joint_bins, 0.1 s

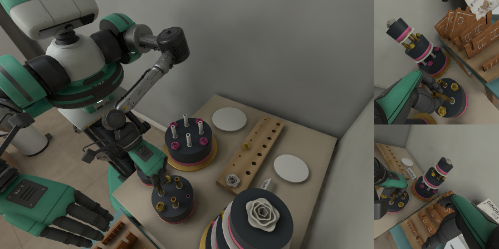R joints 58 60 -19 108 74 -90 6, 519 -294 314, 1 0 -100, 91 41 1, 96, tips 15 -12 123, 21 106 124, 4 106 125, -13 107 122, -28 104 102. L joints 104 3 -101 89 58 -79 93, 507 -122 167, 0 1 -100, -100 -1 0, 7, tips 15 -33 124, 24 -54 126, 6 -58 125, -10 -43 55, -22 -42 51. Torso joints 221. Base. Camera 796 -237 678, -49 50 -71, 78 62 -11

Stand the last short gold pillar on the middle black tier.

128 128 128 128 128 128 128 255 128 128 128 128 128 128 128 128 128 128 128 128 128 128 128 128 128 129 128 128 128 128 23 128 129 128 128 127 128 128 127 128 128 128 128 128 128 128 128 128 128 128
